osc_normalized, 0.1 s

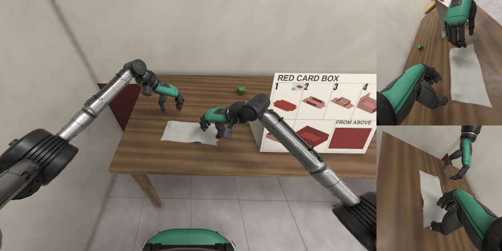R 484 -92 870, 7 -3 -100, 66 75 3, 45, tips 15 17 124, 21 77 125, 4 77 125, -12 77 122, -27 79 109. L 598 72 886, -1 0 -100, -34 94 0, 45, tips 15 -17 124, 21 -77 126, 4 -76 125, -12 -78 122, -27 -79 109. Base. Head 0 42. Camera 132 0 1306, 66 0 -75, 0 -100 0

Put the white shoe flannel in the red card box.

[-0.005, 0.027, -0.004, -0.010, 0.001, 0.091, 0.05, 0.000, 0.000, 0.000, 0.000, 0.000, 0.000, 0.000, 0.000, 0.000, 0.000, 0.000, 0.000, 0.000, 0.000, 0.000, -0.004, -0.029, -0.012, -0.002, 0.001, -0.056, 0.06, 0.000, 0.000, 0.000, 0.000, 0.000, 0.000, 0.000, 0.000, 0.000, 0.000, 0.000, 0.000, 0.000, 0.000, 0.000, 0.000, 0.000, 0.000, 0.000, 0.000]
